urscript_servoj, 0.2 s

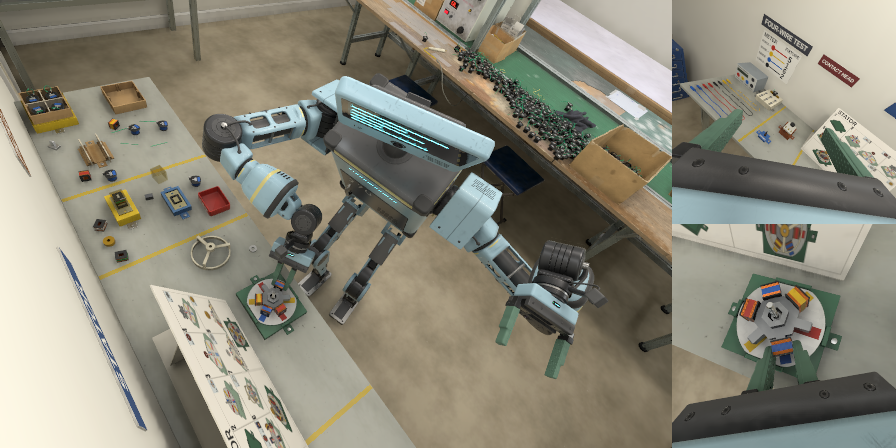R joints 126 25 -103 122 -127 75 88, 489 -32 40, 52 15 -84, 29 -96 0, 25. L joints 50 73 41 133 66 -93 -132, 426 478 388, 93 17 -32, 25 -94 22, 110. Torso joints 333. Base. Camera 878 191 968, -57 -20 -79, -59 77 23
servoj([2.1939, 0.4349, -1.7984, 2.1353, -2.2143, 1.3163, 1.5423]) # right
rq_move(197) # right
servoj([0.8806, 1.2820, 0.7133, 2.3215, 1.1459, -1.6176, -2.3069]) # left
rq_move(0) # left
set_torso([0.333])
set_base([0.000, 0.000, 0.0000])

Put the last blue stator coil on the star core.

servoj([2.1930, 0.4316, -1.7955, 2.1205, -2.2122, 1.3111, 1.5310]) # right
rq_move(254) # right
